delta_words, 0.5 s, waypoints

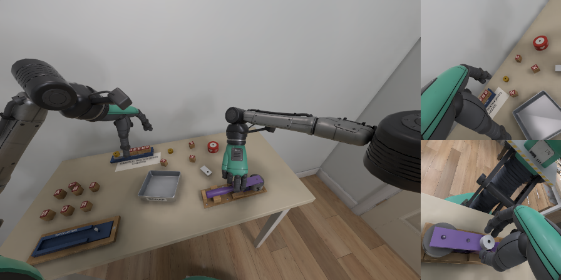R 85 425 272, 1 100 0, -10 0 -99, 30, tips 15 24 124, 24 69 125, 6 70 125, -10 41 63, -21 39 57. L -221 266 318, 0 100 0, -16 0 -99, 96, tips 15 12 123, 23 -106 124, 6 -106 125, -10 -40 67, -22 -39 60. Base. Camera 488, -1 65 76, 100 2 0

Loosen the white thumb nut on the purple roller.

R right 1 down 1 near 1 cw 68 open 1t500500500i500500500m500500500r500499502l500500503 L right 0 tipaway 0t500500500i499500500m500500500r500500500l500500500 B500500500
